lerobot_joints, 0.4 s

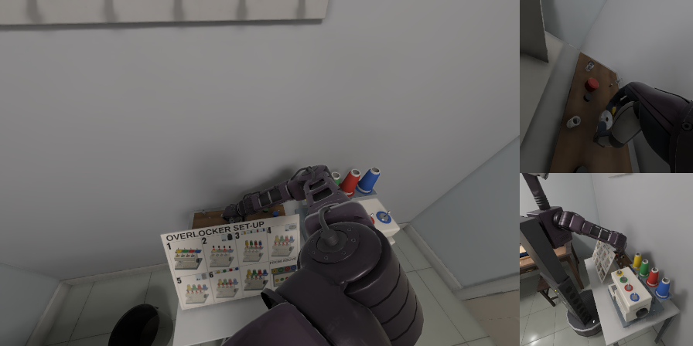R joints 44 52 -91 80 29 -13 43, 470 -239 35, 4 1 -100, 90 44 4, 13, tips 14 20 91, 14 56 92, 6 37 56, -8 35 50, -18 34 45. Torso joints 770. Base. Head -45 46. Camera 108 -60 753, 49 -49 -72, -71 -71 0
{"j1.pos": 43.7, "j2.pos": 52.5, "j3.pos": -90.8, "j4.pos": 80.2, "j5.pos": 28.6, "j6.pos": -13.3, "j7.pos": 43.5, "grip.pos": 17, "thumb_x.pos": 14.3, "thumb_y.pos": 20.4, "thumb_z.pos": 90.9, "index_x.pos": 14.2, "index_y.pos": 56.1, "index_z.pos": 92.3, "middle_x.pos": 5.6, "middle_y.pos": 36.7, "middle_z.pos": 56.2, "ring_x.pos": -8.5, "ring_y.pos": 35.0, "ring_z.pos": 49.9, "little_x.pos": -18.2, "little_y.pos": 34.5, "little_z.pos": 45.3, "t1.pos": 770.4, "forward.pos": 0.0, "left.pos": 0.0, "turn_left.pos": 0.0, "pan.pos": -45.0, "tilt.pos": 46.0}

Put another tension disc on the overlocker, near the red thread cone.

{"j1.pos": 54.7, "j2.pos": 70.0, "j3.pos": -95.7, "j4.pos": 101.6, "j5.pos": 38.5, "j6.pos": -19.2, "j7.pos": 38.8, "grip.pos": 12, "thumb_x.pos": 14.2, "thumb_y.pos": 22.1, "thumb_z.pos": 90.0, "index_x.pos": 14.5, "index_y.pos": 52.8, "index_z.pos": 91.2, "middle_x.pos": 5.6, "middle_y.pos": 36.7, "middle_z.pos": 56.4, "ring_x.pos": -8.5, "ring_y.pos": 35.0, "ring_z.pos": 50.2, "little_x.pos": -17.9, "little_y.pos": 34.4, "little_z.pos": 45.5, "t1.pos": 770.5, "forward.pos": 0.0, "left.pos": 0.0, "turn_left.pos": 0.0, "pan.pos": -44.8, "tilt.pos": 46.1}
